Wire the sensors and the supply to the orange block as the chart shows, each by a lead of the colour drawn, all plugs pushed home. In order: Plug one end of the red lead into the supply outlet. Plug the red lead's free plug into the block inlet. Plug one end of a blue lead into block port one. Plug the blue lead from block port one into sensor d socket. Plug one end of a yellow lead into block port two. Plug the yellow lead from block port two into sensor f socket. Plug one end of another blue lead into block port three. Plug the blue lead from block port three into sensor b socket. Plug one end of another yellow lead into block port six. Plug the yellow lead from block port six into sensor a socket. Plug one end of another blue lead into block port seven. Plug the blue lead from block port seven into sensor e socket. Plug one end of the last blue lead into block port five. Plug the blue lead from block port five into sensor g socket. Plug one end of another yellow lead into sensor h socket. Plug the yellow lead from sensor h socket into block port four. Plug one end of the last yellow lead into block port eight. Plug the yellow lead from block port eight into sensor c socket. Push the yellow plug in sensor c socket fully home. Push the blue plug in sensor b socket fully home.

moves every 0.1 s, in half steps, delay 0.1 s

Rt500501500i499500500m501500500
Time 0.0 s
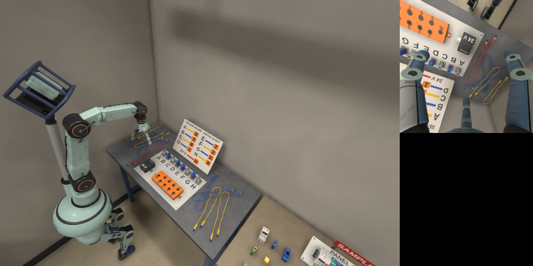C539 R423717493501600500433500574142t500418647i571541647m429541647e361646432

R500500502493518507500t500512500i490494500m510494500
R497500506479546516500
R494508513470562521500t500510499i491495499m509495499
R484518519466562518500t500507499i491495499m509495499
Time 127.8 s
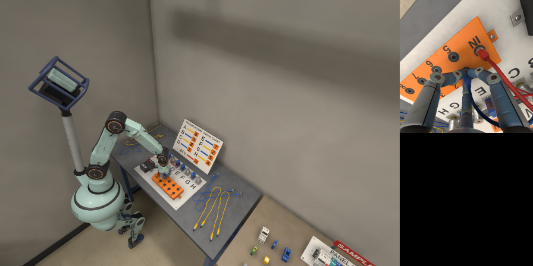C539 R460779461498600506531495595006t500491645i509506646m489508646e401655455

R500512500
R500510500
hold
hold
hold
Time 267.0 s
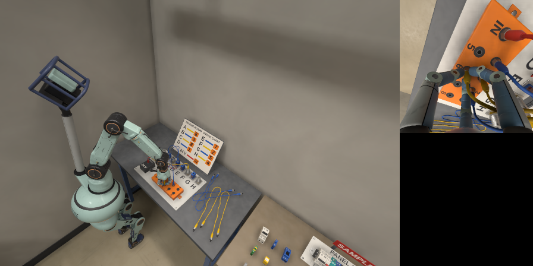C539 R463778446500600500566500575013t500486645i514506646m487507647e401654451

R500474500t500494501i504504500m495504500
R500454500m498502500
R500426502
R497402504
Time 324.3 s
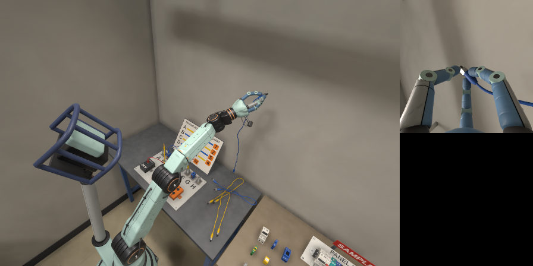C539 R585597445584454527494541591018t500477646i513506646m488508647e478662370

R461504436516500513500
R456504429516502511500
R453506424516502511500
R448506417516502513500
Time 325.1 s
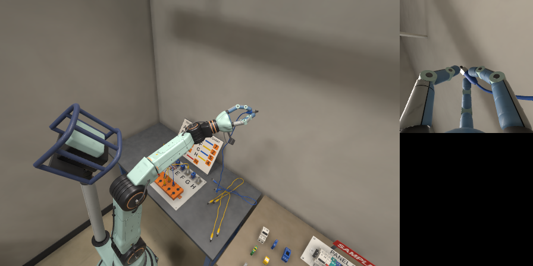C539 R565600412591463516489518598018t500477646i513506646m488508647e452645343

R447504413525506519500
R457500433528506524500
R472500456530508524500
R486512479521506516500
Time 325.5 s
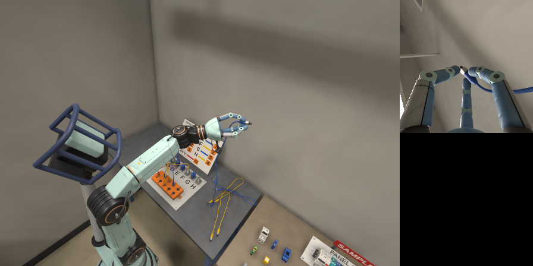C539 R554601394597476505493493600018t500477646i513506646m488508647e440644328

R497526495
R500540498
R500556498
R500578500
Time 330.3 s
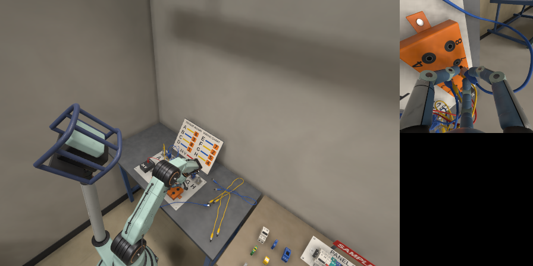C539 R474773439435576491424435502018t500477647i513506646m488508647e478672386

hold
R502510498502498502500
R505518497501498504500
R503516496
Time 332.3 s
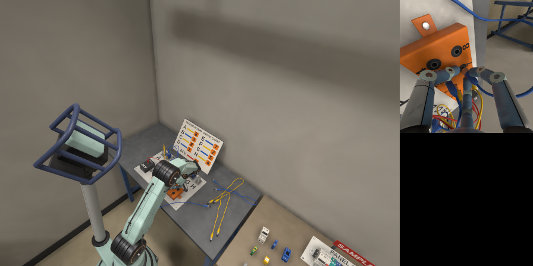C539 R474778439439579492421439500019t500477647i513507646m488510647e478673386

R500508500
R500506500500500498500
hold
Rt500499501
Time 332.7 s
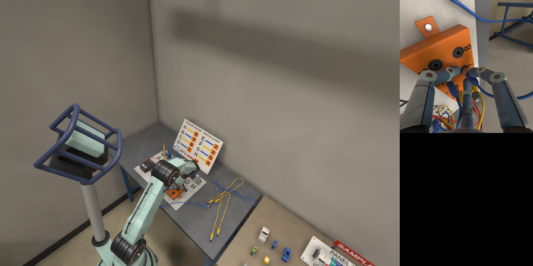C539 R475779438442581493419442500019t500478646i512507646m488510647e477672386

Rt500498501
hold
Rt500497501
hold
R500504500t500499500i508505501m492502500
R500500500498500498500i510505501m490502500
R498498500499502494500t500498500i511506501m489502499
R496494499499510482500i505502500
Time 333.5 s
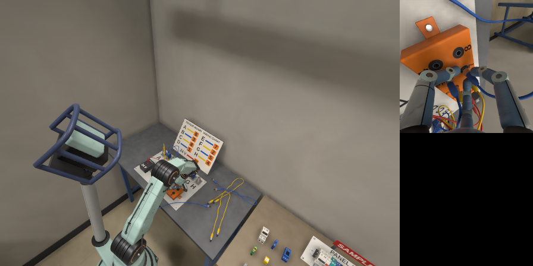C539 R475779438443582492418443500028t500478646i519511646m481511647e476671385

R496492497498520465500t500499500i501500500m496501500
R492492497497526453500i498499500m501500501
R488492498496528446500m503500501
R484492499496528444500
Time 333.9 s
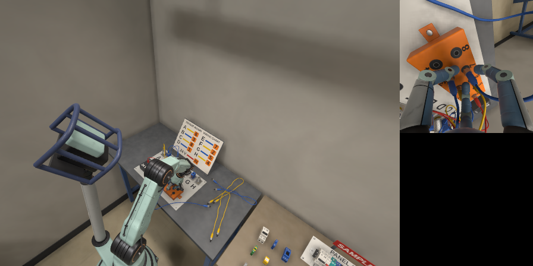C539 R474778438467594498407468515033t500476646i521512647m477512647e466661378

R482492501497526451500
R486494501498518465500
R491496502500510480500
R496500501500506490500
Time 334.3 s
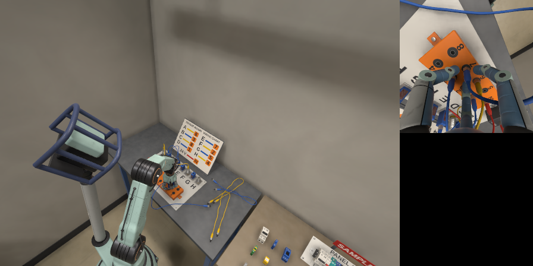C539 R472776438498600500405498530031t500476646i520512647m479512647e458657374

hold
hold
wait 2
R500498498t500505500i496498500m505497500
R503498496
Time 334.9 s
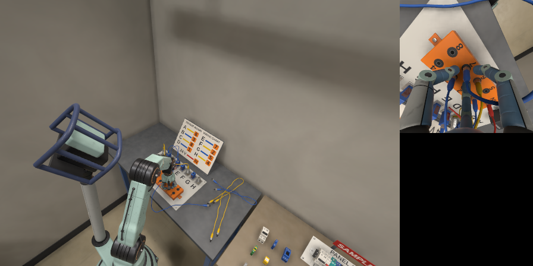C539 R471776438500600500405500532030t500477646i520511647m480512647e458656374

Rt500505500i496497500m505497500
Rt500505500i496497500m505497500
Rt500505500i496497500m505497500
R498502500t500505500i495498500m505497500
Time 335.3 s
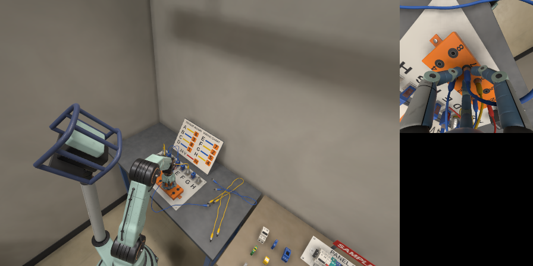C539 R472776438500600500405500532017t500484646i515508647m486508647e458656373

Rt500505500i495498500m501499499
R500504500t500505500i495498500
R502506500498500502500t500503500i499500499
R502508502495500503500t500512493i483490489m518490490
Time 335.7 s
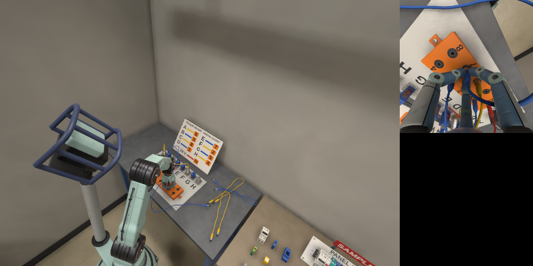C539 R472777438500600500405500532011t500489647i512507648m486508647e458657374

R502512500t500523484i470482475m533481476
R500516500t500531476i462478462m540477462
R500518500i462478463m539478463
R500520502498500500500t500529478i462479464
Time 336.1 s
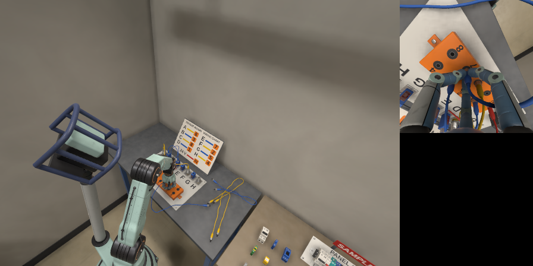C539 R472778438499600499405499532006t500492645i511506645m489506645e459658375

R500520500t500528479m539478464
R500514498
R498514498
hold
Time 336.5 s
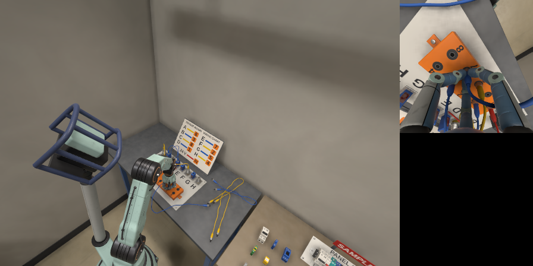C539 R472779438499600498405500532006t500492645i511506645m489506645e459658376

R498512500
R498510500
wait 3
R498506500t500525482i466481470m536480469
R498502500t500511492i480489486m521488485
Rt500494500i500501498m501500498
R500500498t500488502i508505501m493505501
R500496498t500488502i509507501m492506501
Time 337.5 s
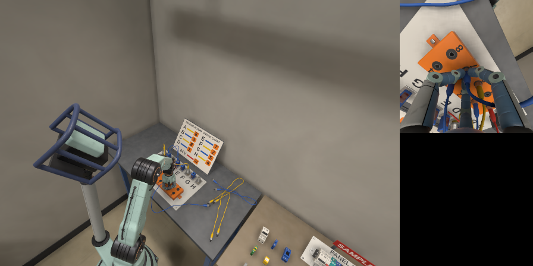C539 R472779438499600498405500532013t500486645i513506645m486507645e459658376

R500492500i508507502m493506502
R500476500t500497501i503502501m497503501
R500454500m500501500
R500426500t500501500i499499500m501499500
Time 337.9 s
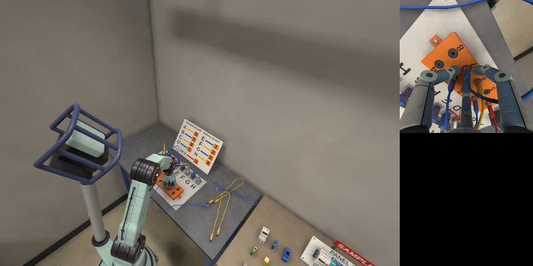C539 R472773438499600498405500532029t500477647i520511647m481512647e458656373

R502404500
R509390498497498493500
R520390491493498484500
R549422479485496471500
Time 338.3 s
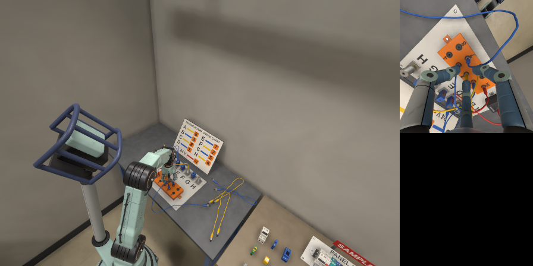C539 R474750437505600496405506531027t500478647i519511647m481511647e455651363

R580460466481494458500
R599486457482492454500
R608498453486490457500
R613502450491488460500
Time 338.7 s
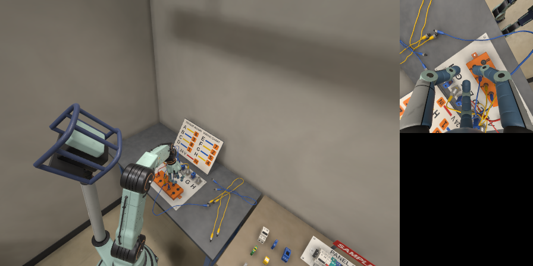C539 R492745430532594487409534525027t500478647i519511647m481511647e454650361

R613508448492486464500
R607524451494484466500
R600544454496482467500
R580570464499482471500
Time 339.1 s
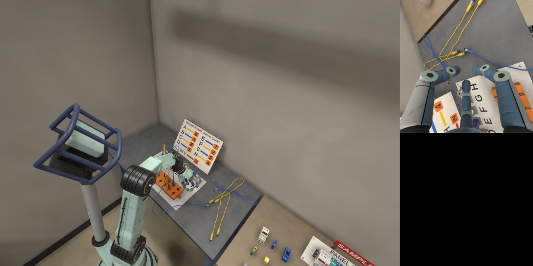C539 R517747419556582488419557514027t500478647i519511647m481511647e456649358

R560594472500482478500
R541604479501482482500
R527602485501484486500
R514584490501490492500
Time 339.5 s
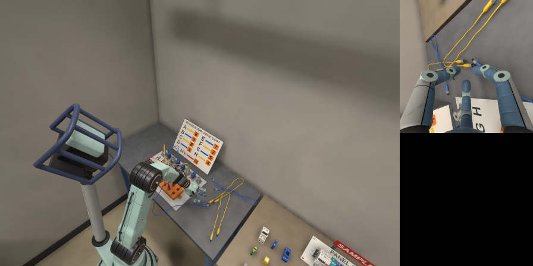C539 R530769414570571496429570503027t500478647i519511647m481511647e464655368

R509564496
R506546499
R502530498
R500514498
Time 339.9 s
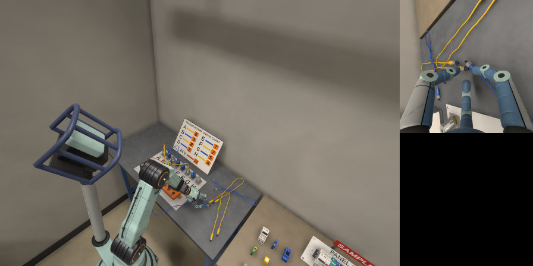C539 R532780413571571498430571502027t500478647i519511647m481511647e468660375

hold
R500502500
hold
hold
hold
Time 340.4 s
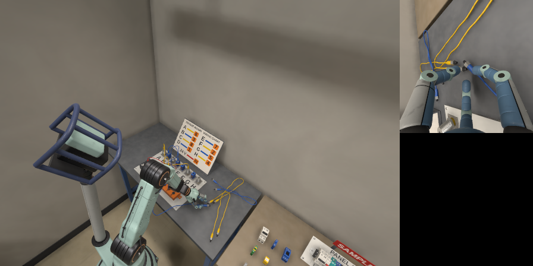C539 R532780413571571498429571502027t500478647i519511647m481511647e469660375

R516514501
R530530504
R524532504
R510528502
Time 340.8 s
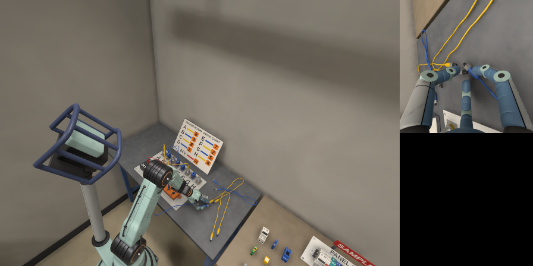C539 R536785414571571498429571502027t500478647i519511647m481511647e472664379

R506522499
R506518499500500500500
R504516499
R502512500
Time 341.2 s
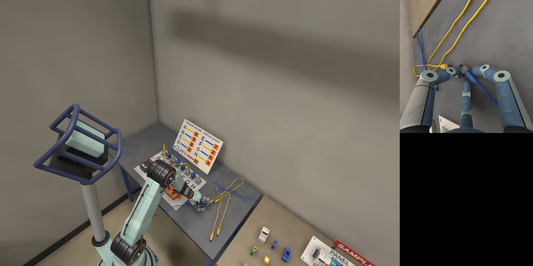C539 R537789414571571498429571502025t500478647i518509646m482509646e474667381

hold
R502506500m499504501
Ri501505502m499505501
hold
Rt500497500i490497501m510497501
R502506500i484495495m516494495
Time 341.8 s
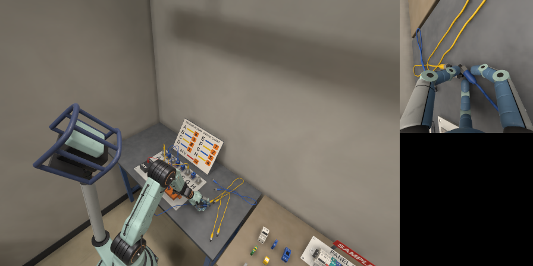C539 R537790414571571498429571502024t500478647i518507646m482507646e475667382

Ri485497495m514495495
Ri490501496m509500496
Ri490503497
hold
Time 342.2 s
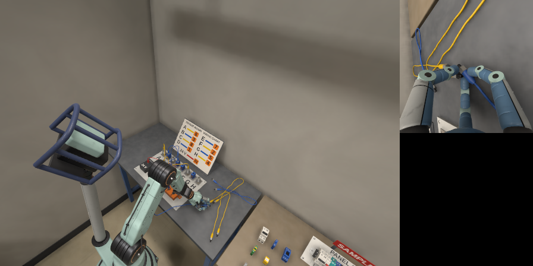C539 R537790414571571498429571502018t500475647i512504646m487504646e475668382

Ri491503497
hold
hold
hold
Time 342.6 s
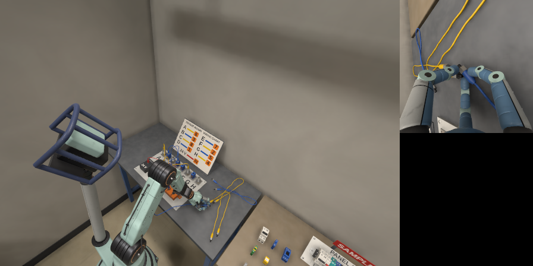C539 R537790414571571498429571502018t500475647i512504646m487504646e475668382

hold
hold
hold
hold
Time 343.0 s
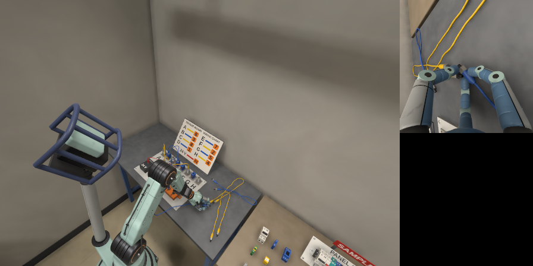C539 R537790414571571498429571502018t500475647i512504646m487504646e475668382

R500490500
R500476500
R498458502
R497440506500500502500
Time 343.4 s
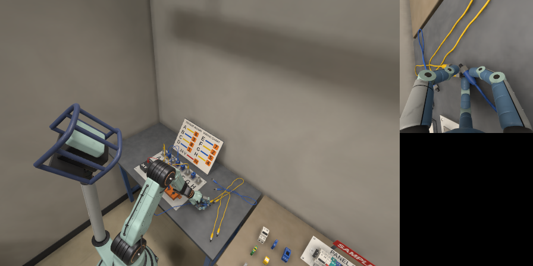C539 R537785414571571498429571502019t500475647i512507646m487505646e473664379

R496420511502502509500
R493406517505504517500
R489400524505504525500
R486402532505504529500
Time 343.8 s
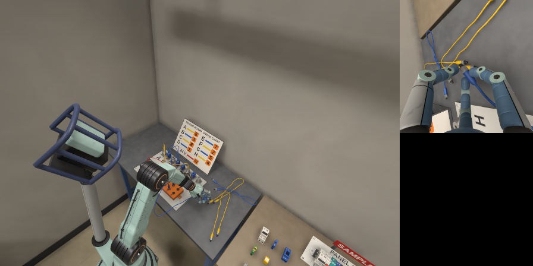C539 R535766417562578498422562506019t500475647i512508646m487505646e465655366

R479408545506506534500
R473414556508506536500
R467430569509506540500
R461450580510506545500
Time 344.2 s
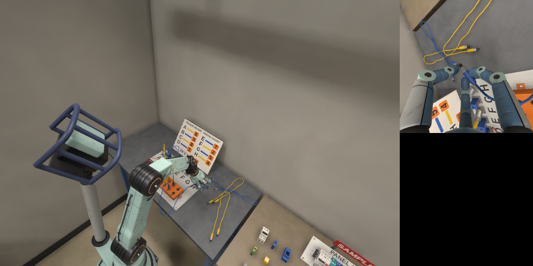C539 R529748429540592501409539512019t500475647i512508646m487505646e463652362

R457470588510506545500
R454484593510506545500
R452494597510508545500
R454500595508508542500
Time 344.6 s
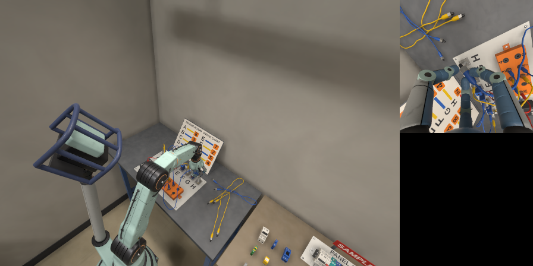C539 R518743449508599507402507519019t500475647i512508646m487505646e469659372

R454504593508506542500
R454506593510506545500
R454512593512508547500
R455520589511508549500
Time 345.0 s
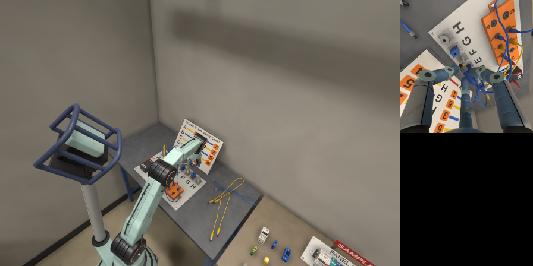C539 R508743467481597512405478522019t500475647i512508646m487505646e475668383

R460532582511508551500
R464546575511510553500
R470564562512510555500
R479576547513510551500
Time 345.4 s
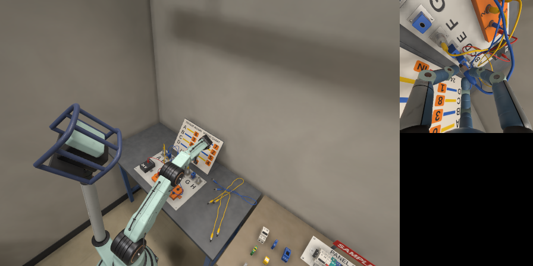C539 R497752486444580523424440524019t500475647i512508646m487505646e486692399

R489574528508506534500
R495566513503504517500
R497550504
R498532500
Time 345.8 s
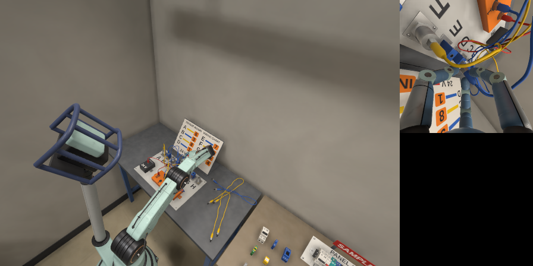C539 R495765490433569527436427524019t500475647i512508646m487505646e490704402

R500518498
R500508500
hold
hold
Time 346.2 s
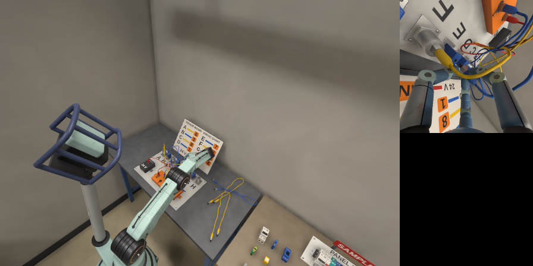C539 R495767490432569527436427524019t500475647i512508646m487505646e490705402

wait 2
R501504496505500497500
R503508494511500494500
R503508492511500494500
R503508492511500494500
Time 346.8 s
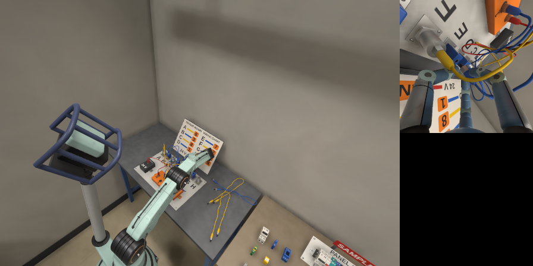C539 R495769489434569531434428521019t500475647i512508646m487505646e490700401

R503510494
R500510498
R498510502
R497508504
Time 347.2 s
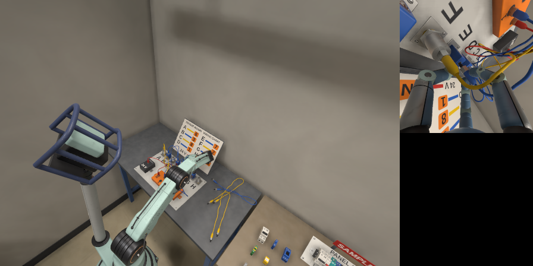C539 R495771489436569533432428518019t500475647i512508646m487505646e489699400

R497506506
R497506506
R498506502
hold
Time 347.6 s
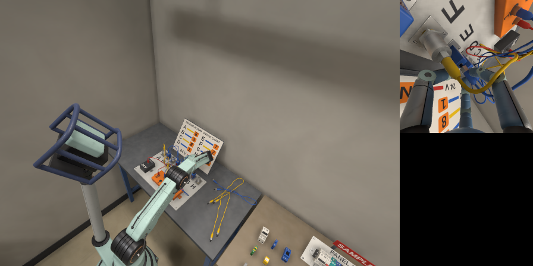C539 R495772490436569533433428518019t500475647i512508646m487505646e489700400

R502502498
R502502500
hold
hold
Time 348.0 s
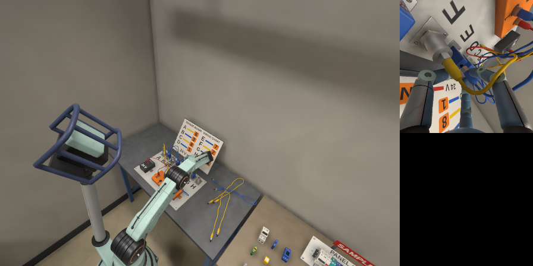C539 R495772489436569533433428518019t500475647i512508646m488505646e489700400

hold
R500504500
R500508500
R500510498
R502510498
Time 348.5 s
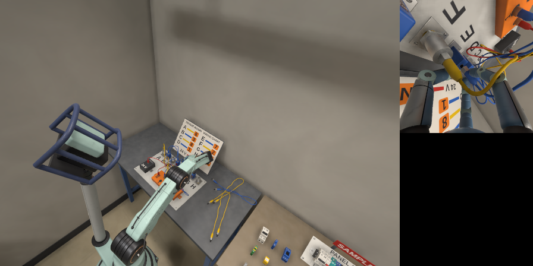C539 R495773489436569533433428518020t500475647i512509646m487506646e490700400

R502508500
R500508502
hold
hold
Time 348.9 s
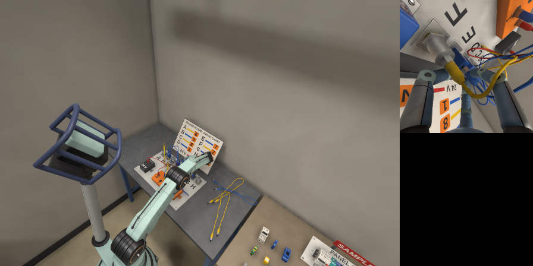C539 R495774489436569533433428518021t500475647i512511646m487507646e490701401

hold
R500500500498500498500i511502500m490506501
R498496502497500493500i513502500m488508500
R496494501488500477500i513502500m488508500
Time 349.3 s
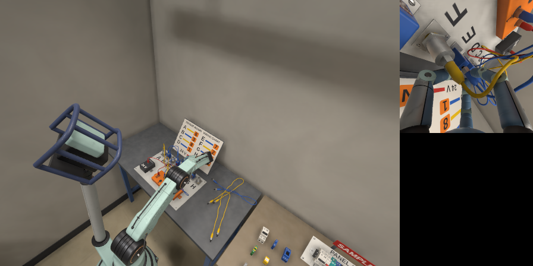C539 R495773489436570533432429518025t500475647i515511646m484509646e490700400

R494492501479500459500i509502500m495503500
R491490502471498446500i503501500m501500500
R489490506467498439500i498500501m503498501
R484492509467500437500i496500501
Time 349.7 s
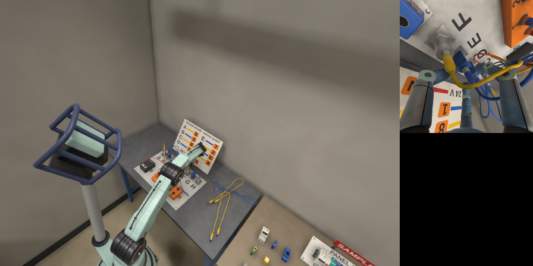C539 R494772489467593516411464528037t500475647i525513646m478513646e478693403

R482494509470500442500i496499500m501499500
R486494508479500458500
R491498504488500475500
R495500503494500489500i499500500
